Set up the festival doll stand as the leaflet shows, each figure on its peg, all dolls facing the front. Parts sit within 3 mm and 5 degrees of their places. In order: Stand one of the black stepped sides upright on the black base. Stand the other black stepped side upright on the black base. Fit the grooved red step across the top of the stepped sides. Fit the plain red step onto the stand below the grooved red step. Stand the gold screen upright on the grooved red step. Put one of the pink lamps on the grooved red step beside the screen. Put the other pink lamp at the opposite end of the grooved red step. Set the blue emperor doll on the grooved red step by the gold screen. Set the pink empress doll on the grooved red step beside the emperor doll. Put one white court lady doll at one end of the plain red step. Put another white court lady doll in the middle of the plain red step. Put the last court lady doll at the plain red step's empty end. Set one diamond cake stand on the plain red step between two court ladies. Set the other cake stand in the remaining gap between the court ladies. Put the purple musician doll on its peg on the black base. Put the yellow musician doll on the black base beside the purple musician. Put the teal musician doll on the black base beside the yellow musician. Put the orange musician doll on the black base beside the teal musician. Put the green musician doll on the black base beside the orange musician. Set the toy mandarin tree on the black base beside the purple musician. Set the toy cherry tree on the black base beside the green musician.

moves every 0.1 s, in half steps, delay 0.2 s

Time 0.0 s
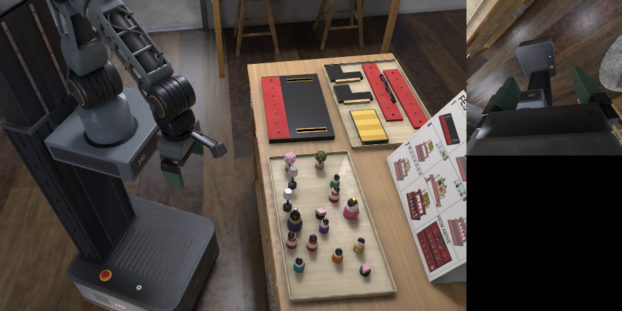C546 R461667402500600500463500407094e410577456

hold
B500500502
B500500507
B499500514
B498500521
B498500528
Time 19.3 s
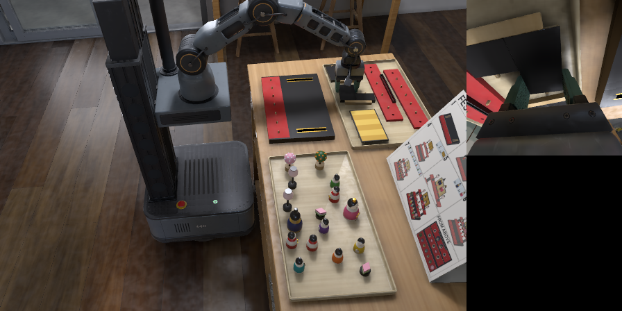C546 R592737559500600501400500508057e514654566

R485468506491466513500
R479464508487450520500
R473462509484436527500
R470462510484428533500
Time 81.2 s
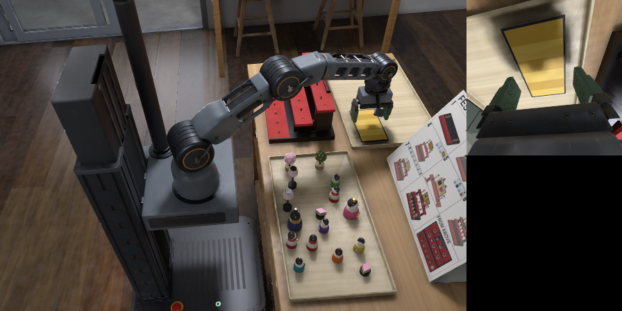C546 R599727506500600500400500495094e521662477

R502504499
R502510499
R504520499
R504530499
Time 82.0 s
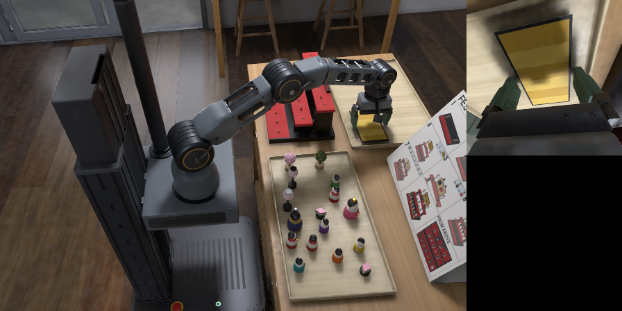C546 R600734506500600500400500496094e523665478

R500504500
R500502500499500498488
hold
hold
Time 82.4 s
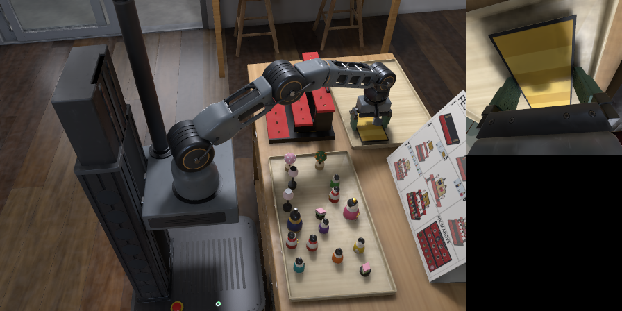C546 R600736506500600500400500496094e523666478

R500498500
hold
hold
R500498500
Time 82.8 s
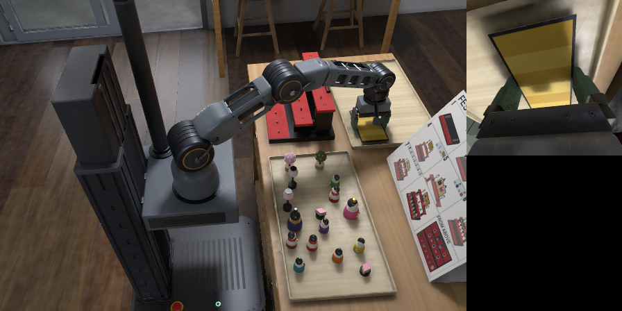C546 R600736506501600500400501496089e523666478

R501482502500498500500
R499462504500492500490
R497448513500478500500
R496440524500464500500
R492432533500446500500
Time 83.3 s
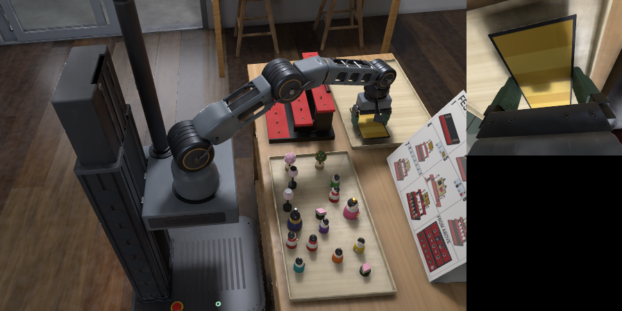C546 R600731507501600500400501491089e522664478

R488430540501432502500
R482432542501424502500
R477436544500420500500
R471438539500420500500
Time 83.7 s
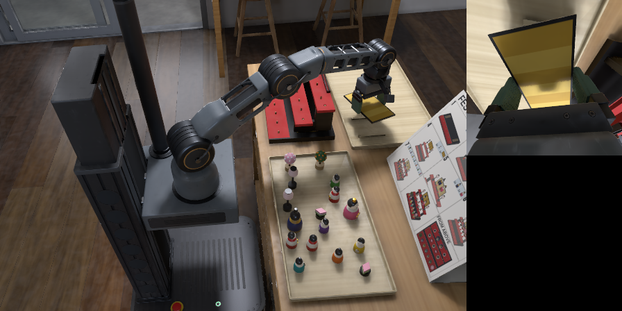C546 R598716515500600500414500448089e520663481

R466446536500420500500
R463464531500420500500
R460478527500418500500
R459490524501418502500
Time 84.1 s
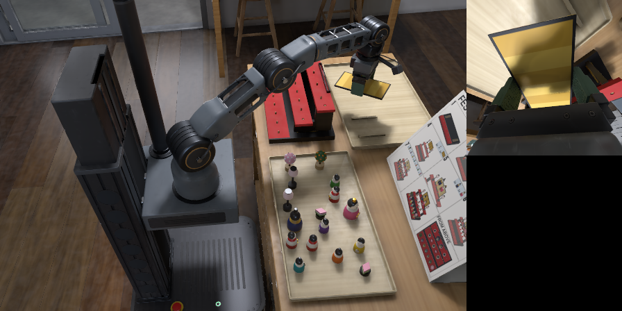C546 R591703523501600500460501408089e515658484

R456496520499420502500
R453500519500420500500
R453502519500420500500
R455502516500420500500
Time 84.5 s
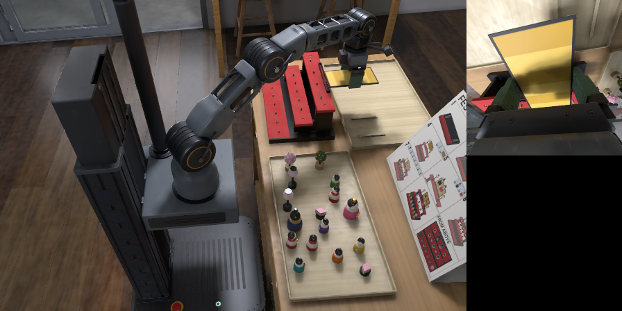C546 R583701528500600500514500401089e510652485

R455504516500420500500
R453504517500420500500
R455504518500420500500
R458504520499420502500
